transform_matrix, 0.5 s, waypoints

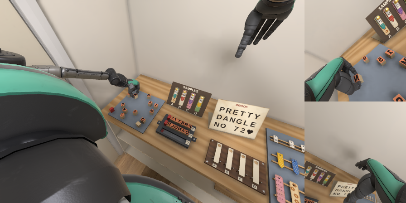R 553 52 1225, 0 0 -100, 100 0 0, 96, tips 15 -12 123, 21 106 124, 4 106 125, -13 107 122, -28 104 102. L 438 471 866, 1 -1 -100, -100 -1 -1, 10, tips 15 -27 124, 15 -61 125, 7 -44 67, -10 -40 59, -21 -40 53. Base. Head 37 46. Camera 83 49 1390, 52 42 -74, 60 -80 -3
right matrix: -0.002 1.000 -0.002 0.553 1.000 0.002 0.000 0.052 0.000 -0.002 -1.000 1.225; gripper: 0.096; thumb: 0.015 -0.012 0.123; index: 0.021 0.106 0.124; middle: 0.004 0.106 0.125; ring: -0.013 0.107 0.122; little: -0.028 0.104 0.102
left matrix: 0.014 -1.000 0.007 0.438 -1.000 -0.014 -0.006 0.471 0.006 -0.007 -1.000 0.866; gripper: 0.010; thumb: 0.015 -0.027 0.124; index: 0.015 -0.061 0.125; middle: 0.007 -0.044 0.067; ring: -0.010 -0.040 0.059; little: -0.021 -0.040 0.053
base: 0.000 0.000 0.000
head: 0.649 0.801

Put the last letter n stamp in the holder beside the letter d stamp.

right matrix: -0.002 1.000 -0.001 0.552 1.000 0.002 0.001 0.052 0.001 -0.001 -1.000 1.225
left matrix: 0.034 -0.999 -0.036 0.424 -0.999 -0.034 -0.011 0.393 0.009 0.036 -0.999 0.886; gripper: 0.000; thumb: 0.016 -0.042 0.120; index: 0.017 -0.049 0.121; middle: 0.007 -0.045 0.063; ring: -0.010 -0.041 0.057; little: -0.021 -0.041 0.051
